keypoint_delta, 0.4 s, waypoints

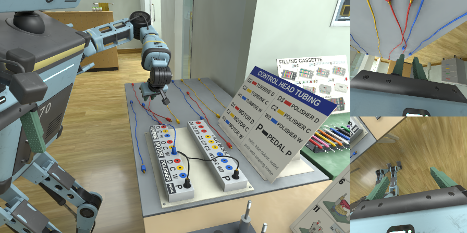R -228 214 241, 0 100 0, -8 0 -100, 110. L -121 415 973, -32 71 62, -89 0 -45, 23. Base. Camera 525, 0 47 88, 100 -1 0

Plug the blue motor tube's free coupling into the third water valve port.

R500500500 L469570548510466544515466533 B500500500
